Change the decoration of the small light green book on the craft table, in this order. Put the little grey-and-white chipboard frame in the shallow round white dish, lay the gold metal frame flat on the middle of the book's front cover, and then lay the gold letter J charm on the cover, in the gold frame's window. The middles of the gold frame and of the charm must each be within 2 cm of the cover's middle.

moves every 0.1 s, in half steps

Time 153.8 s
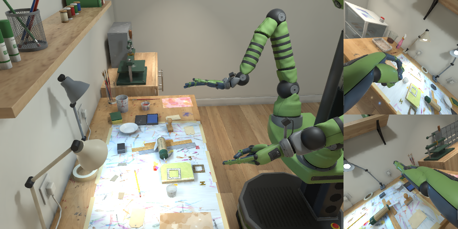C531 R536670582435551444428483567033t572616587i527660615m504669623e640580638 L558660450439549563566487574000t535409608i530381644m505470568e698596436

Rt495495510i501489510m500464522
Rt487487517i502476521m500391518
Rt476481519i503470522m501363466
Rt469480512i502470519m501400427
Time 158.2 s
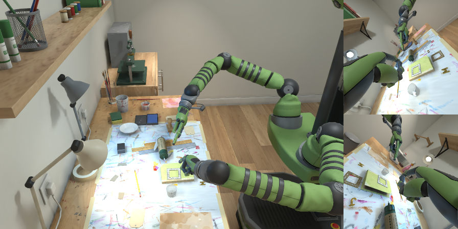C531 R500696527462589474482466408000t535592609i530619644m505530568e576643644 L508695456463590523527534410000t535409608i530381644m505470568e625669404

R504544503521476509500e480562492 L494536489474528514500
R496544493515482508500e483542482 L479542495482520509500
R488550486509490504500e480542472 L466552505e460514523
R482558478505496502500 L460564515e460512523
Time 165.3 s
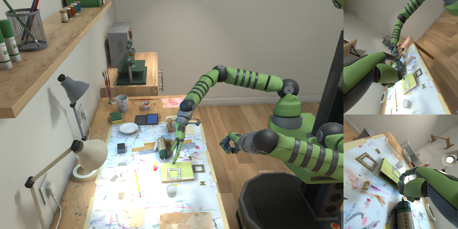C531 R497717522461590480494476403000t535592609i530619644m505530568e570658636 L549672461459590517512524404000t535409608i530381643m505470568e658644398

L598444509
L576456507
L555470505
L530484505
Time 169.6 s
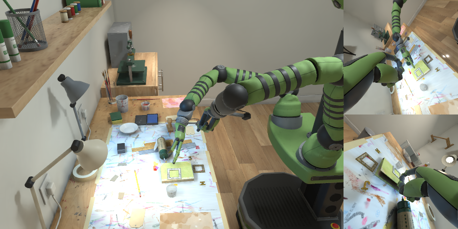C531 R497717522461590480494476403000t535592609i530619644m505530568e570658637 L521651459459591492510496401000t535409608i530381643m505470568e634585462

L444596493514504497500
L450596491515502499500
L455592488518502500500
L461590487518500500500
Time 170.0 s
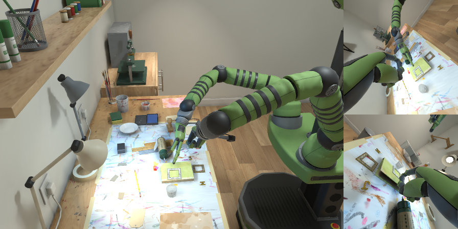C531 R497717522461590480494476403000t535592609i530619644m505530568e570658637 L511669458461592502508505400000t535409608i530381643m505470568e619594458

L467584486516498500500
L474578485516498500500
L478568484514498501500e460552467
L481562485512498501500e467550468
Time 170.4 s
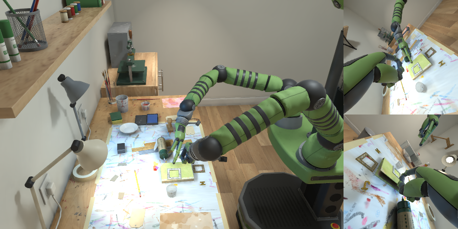C531 R497717522461590480494476403000t535592609i530619644m505530568e570658637 L505684456461591511509516402000t535409608i530381643m505470568e610604453

L486554487512498501500
L488546490510498502500
L493536490508498502500
L494528494505498502500
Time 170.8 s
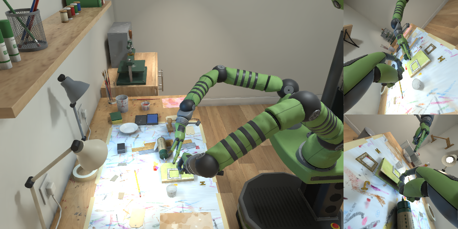C531 R497717522461590480494476403000t535592609i530619644m505530568e570658637 L503693454460590516510522403000t535409608i530381643m505470568e606611449

L497518495505498502500
hold
hold
L501498502
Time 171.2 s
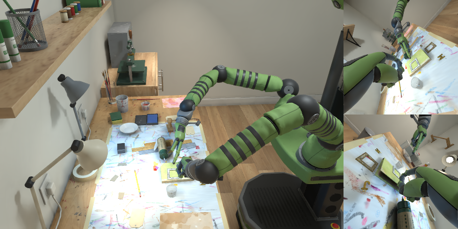C531 R497717522461590480494476403000t535592609i530619644m505530568e570658637 L502696453460590518511524404000t535409608i530381643m505470568e605613447

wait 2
L499512507
R501498502500498500500 L496530514
L491554521
L490568524500498500500
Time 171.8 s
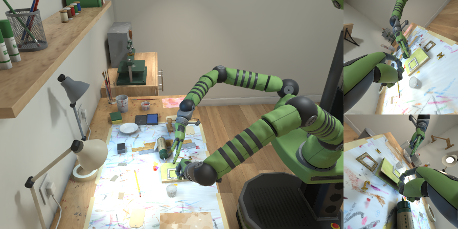C531 R497717522461590480495476403000t535592609i530619644m505530568e570659637 L501701455460590518511524404000t535409608i530381643m505470568e603615447

L490574524
L494570519
L496558514
L498542508
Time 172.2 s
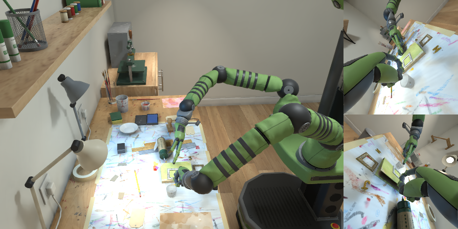C531 R497717522461590480495476403000t535592609i530619644m505530568e570659637 L499714458460590518512524404000t535409608i530381643m505470568e599621446

L498522505
L501508502
hold
hold
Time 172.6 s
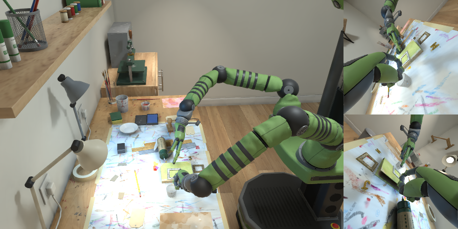C531 R497717522461590480495476403000t535592609i530619644m505530568e570659637 L499717458460590518512524404000t535409608i530381643m505470568e598622446

hold
R503508501 L501506502
R502518499 L502516504
R501526497 L501524506
R501524497 L503524505
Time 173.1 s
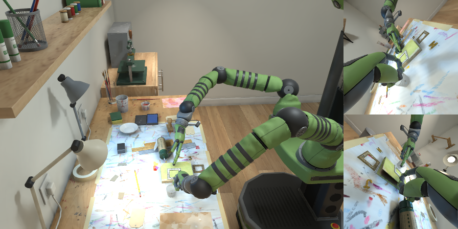C531 R496720522461590480495476403000t535592609i530619644m505530568e569660636 L499720459460590518512524404000t535409608i530381643m505470568e597624446

R501520497 L502520504
R504514498 L501514502
R503508496 L501508506
R502504492 L501502511
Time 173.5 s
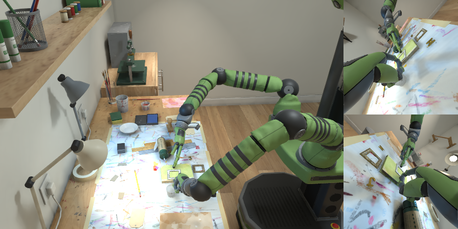C531 R496723522461590480495476403000t535592609i530619644m505530568e569662636 L499723459460590518512524404000t535409608i530381643m505470568e596625445

R503500489 L502500512
R503498489 L502498512
R502498492 L503498510
R501496497 L501496506
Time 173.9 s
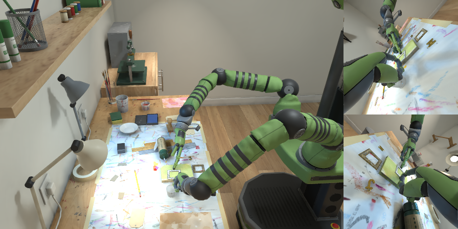C531 R497723520461590480495476403000t535592609i529618644m505530568e568661634 L499723461460590518512524404000t535409608i529383644m505470568e596625446

R502494499 L500494504
R503488501i500503499 L502488504i501497499
R503480501 L502478504e499488512
R503472501e500496500 L504470503i500496499
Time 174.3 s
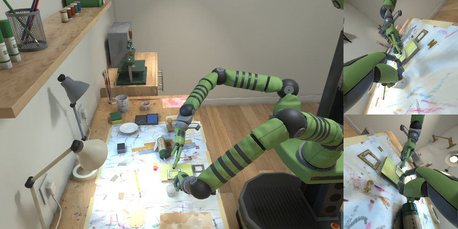C531 R497722520461590480495476403000t535592609i529617644m505530568e569660634 L499722461460590518512525404000t535409608i530383644m505470568e597624446

R502470499i501504498 L501470502i500496499
R502474499 L501472502i500495499
R502480499i501505498
L502490504
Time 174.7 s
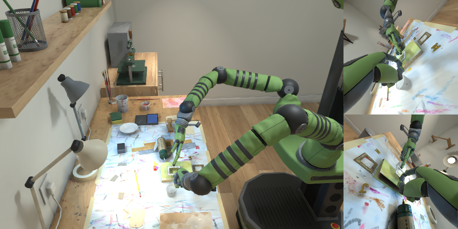C531 R497717520461590480495476403000t535592609i529616644m505530568e569659634 L499717461459590518512524404000t535409608i529382645m505470568e598621447

L502496504i501495498
Ri501506498
hold
R502498499i501507498 Li501494497
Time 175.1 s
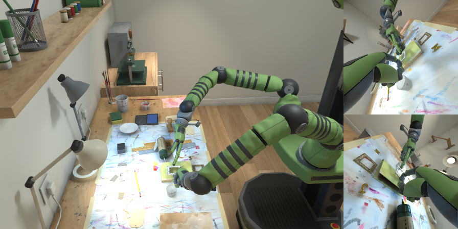C531 R497717520461590480495476403000t535592609i530617644m505530568e569659634 L499717461460590518512524404000t535409608i529382645m505470568e598621447

hold
Ri501507497 Li502494497
hold
R503494501498502501500 L501496506500498500500
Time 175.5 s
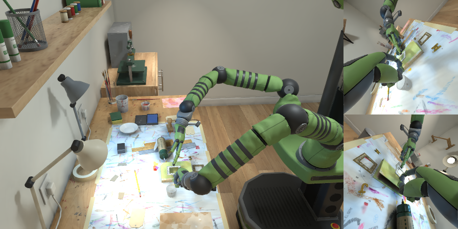C531 R496717520461590480495476403000t535592609i530618644m505530568e569659634 L499717461460590518512524404000t535409608i530382644m505470568e598621447

R503484505496508500500i501508497 L502484512503492501500i501494497
R503470514494514501500 L501470522504486500500
R494454528493516499500i500508497 L493454538507482501500
R485448544493518499500 L484450554507482501500
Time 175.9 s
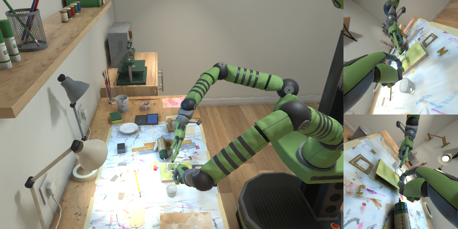C531 R496713522459589480489474404000t535592609i530618644m505530568e571652637 L498713464458589517519527405000t535409608i530383644m505470568e600617448

R472458562491518500500 L472458574507482501500
R464472573491518500500e516490543 L465472587507482501500
R460490583491518500500i502507497e516504546 L461488596507482501500i501494498
R458498583491518500500e515510544 L457496598507480501500
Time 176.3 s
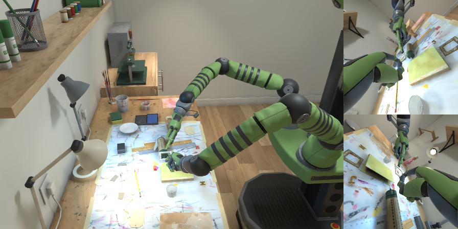C531 R490708535458589481478469408000t535592609i528619644m505530568e574649644 L492707477456588516529531410000t535409608i529383644m505470568e600614453

R458500583493518499500e515508542 L456502601507480501500
R458502583493518499500i503507497e514510538 L456502601507482501500i502493497
R457502582494518501500e513514536 L456504601507482501500
R457504582492518502500i504508496 L456504601507482501500i502492497
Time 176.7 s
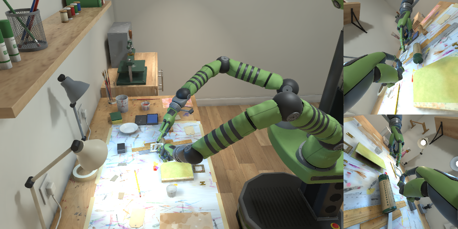C531 R482708550456588482467465412000t535592609i529618644m505530568e577649652 L484708493455588515540535415000t535409608i529382644m505470568e596616459

R457504580492518502500 L457502602508482502500i502493498
R457504580491518500500 L457502602508482502500
R457502580493518499500 L457502602508482502500i503493497e465528541
R457502580493518499500i503507497 L457504602507482501500
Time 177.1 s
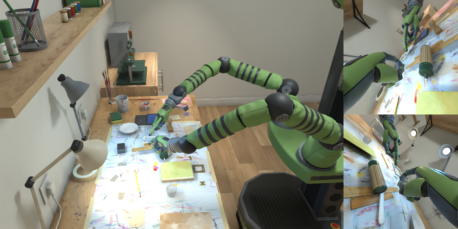C531 R473709566454587482457461419000t535592609i529619643m505530568e579652658 L475709510453587514550539423000t535409608i528382644m505470568e591619464

R457502577494518501500 L455504603507482501500i504492497
R457504577494518501500 L456502605507482501500
R456502575494518501500i504506498 L456504605507482501500i505494498e464536565
R455502576494516501500 L456504605505484502500i505494497e468524601
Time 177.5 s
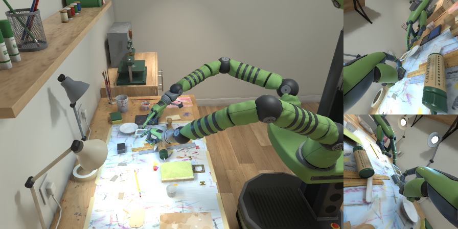C531 R465710581452586484447458426000t535592609i529619643m505530568e581654662 L466710527451587512559543432000t535409608i528379643m505470568e585625472

R453502577494514501500 L455504603504488503500e471522629
R453502577496510500500 L453500602504492503500i505494497e475530631
R452500576 L453498598i505495497e475546606
R451500574 L451500592501498502500i505496498e473562576
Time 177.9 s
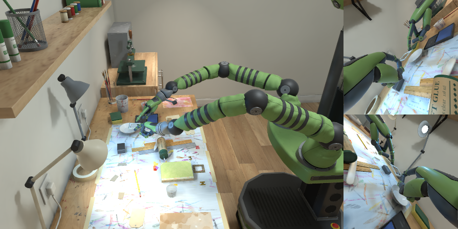C531 R455711596451586486442455432000t535592609i529618644m505530568e581664664 L457711544450586511564545437000t535409608i529379643m505470568e580630493

R454508567i504507497 L455508581i505496498
R460518560 L459516572
R466530550 L466528564
R471538543i505507497 L471536556i504496498
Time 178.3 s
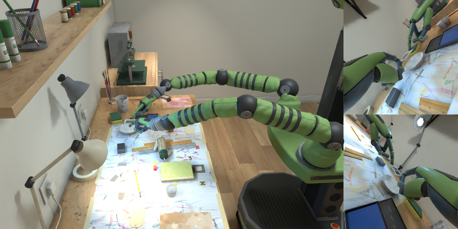C531 R447714608451586485441455433000t535592609i529619644m505530568e579675661 L449714557450586511564545438000t535409608i530380643m505470568e576642505

R479538529 L480536543
R488530516 L489528531
R496516502 L498516517
hold
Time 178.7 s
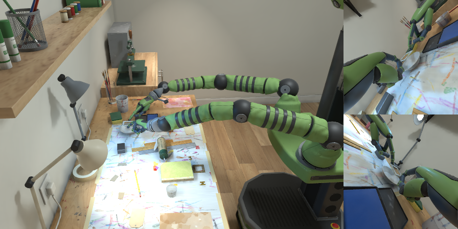C531 R444720614451586485441455433000t535592609i530619643m505530568e577681658 L445719562450586511564545438000t535409608i530382644m505470568e574651512

hold
Ri504506498
hold
R503500489 L506500503
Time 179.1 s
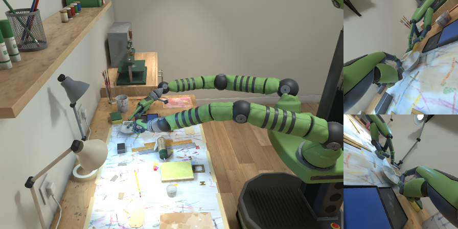C531 R444720614451586486441455433000t535592609i530619644m505530568e577681658 L445720562450586511564545438000t535409608i530382644m505470568e574652512

R505508488i504508497 L508510502
R507518487i504507497 L510520502i504494497
R507524487i504506497 L510526502
R507524487i504504497 L508524502
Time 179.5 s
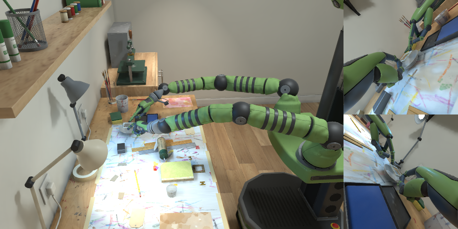C531 R444723613451586486441455433000t535592609i529619645m505530568e578682658 L446723562450586510564545438000t535409608i530382643m505470568e574653511

R506518490i504506497 L508520502
R504514491i505509496 L508516502
L508510502i503495498
R502502492
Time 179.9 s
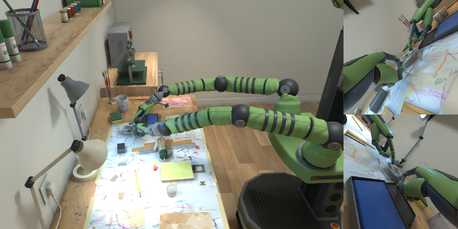C531 R444726613451586486441455433000t535592609i530619644m505530568e578684658 L446726562450586511564545438000t535409608i530381643m505470568e573655510

R503498494i504508496 L507500501
R504498498 L507498496
R504498503 L507498492i504495499
R502498504 L509498491
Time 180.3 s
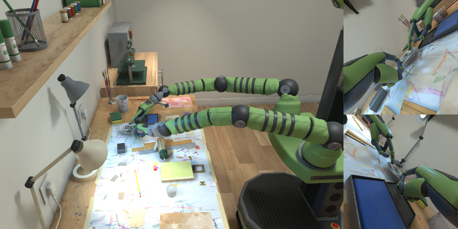C531 R444726614451586485442455432000t535592609i531622642m505530568e578684658 L446726561450586511564545438000t535409608i530380643m505470568e573655509

Ri503504498 L508498494498502501500
R504498498i502502499
Ri501501499
Ri501500500 Li501499499
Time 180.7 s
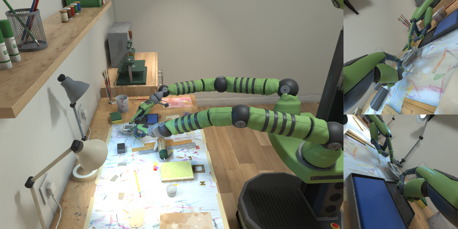C531 R444726614451586485442455432000t535592609i532624641m505530568e578685658 L446726561450586510564545437000t535409608i532378643m505470568e573655508

Ri500499500
Li500499499
R502494499i500499500 L504494498
R502478499e497500495 L505478497i499500500
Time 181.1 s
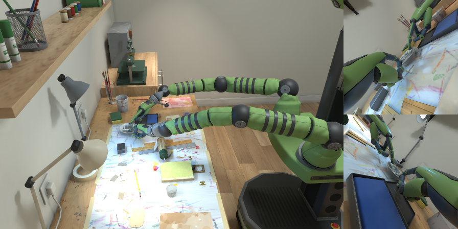C531 R444726614451586485442455432000t535592609i531622642m505530568e578685658 L446726561450586510563545437000t535409608i532378642m505470568e573655508

R504456498i499500500 L504458495i499501500
R506434494501496502500i499498501 L508436489498504501500i498502501
R511422492503492501500i498498502 L513422482497508499500i499503501
R523424479504488500500 L526426468496512497500i499502501
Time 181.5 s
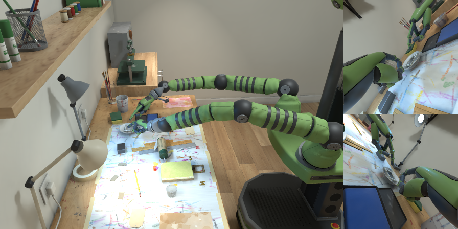C531 R445717614451586485444455430000t535592609i530620643m505530568e578680659 L447717560450586511562544435000t535409608i530380643m505470568e575647509

R537436464504488500500i499499501 L540438451495512498500
R554456448506486499500i500499500 L556460436495514498500
R569474438506486499500 L570474424495514498500
R578488429506484499500e522480536 L579488415495516498500
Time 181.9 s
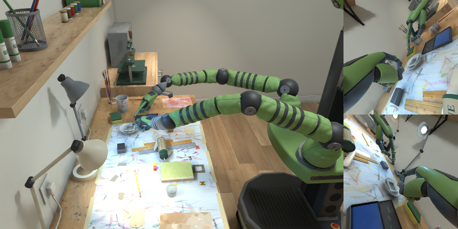C531 R453708606452587484450458424000t535592609i530619644m505530568e581673664 L455708550451587512557542429000t535409608i530381644m505470568e579632498

R584492423506482499500 L586492411495518498500
R586494420506482499500 L589496407495518498500
R585494418506482499500 L589496407494518497500e542442430
R587496417506482499500 L588498405494518497500e543446441
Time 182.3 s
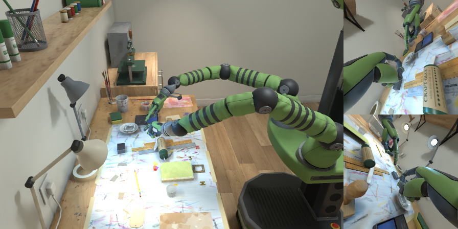C531 R468707592454587483458462418000t535592609i530619644m505530568e585667670 L470707534453587513549539422000t535409608i530381644m505470568e586620480

R587496417506480499500 L587498408492520498500
R587494417508480498500 L588500405494518497500
R586494415506482499500e500470496 L589498407494518497500
R586494415506482499500e497468490 L588498405494518497500
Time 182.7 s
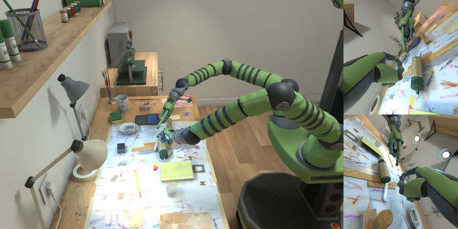C531 R484707577457588482468466412000t535592609i530619644m505530568e587660671 L486707518455588515540535415000t535409608i530381644m505470568e595611470

R586496415506482499500 L586498406492520498500
R586494415506480499500 L584498407492520498500
R586496415506482499500 L584498407494518497500
R586496415508482498500 L586498406494518497500
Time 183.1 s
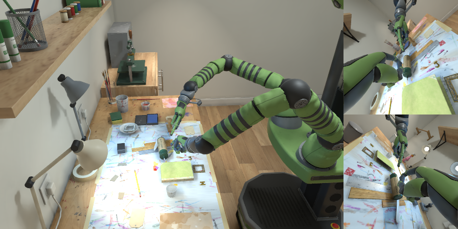C531 R499706562459589480478470407000t535592609i530619644m505530568e586652669 L502706501458589516530530409000t535409608i530381644m505470568e604605461

R585498414508482498500e488466468 L585500409494518497500
R584504415506480499500e483478464 L583506410492518498500
R581516418505482497500e480486463 L582516415492518498500
R575530424506482499500e478486459 L576532421494518497500
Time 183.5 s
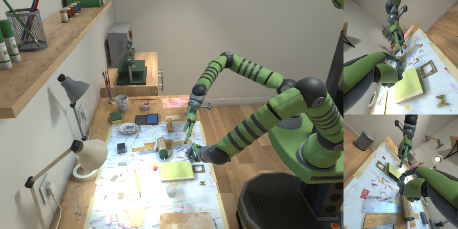C531 R515708546462590480489474404000t535592609i530619644m505530568e584645662 L517707486460590517520526405000t535409608i530381644m505470568e612601455

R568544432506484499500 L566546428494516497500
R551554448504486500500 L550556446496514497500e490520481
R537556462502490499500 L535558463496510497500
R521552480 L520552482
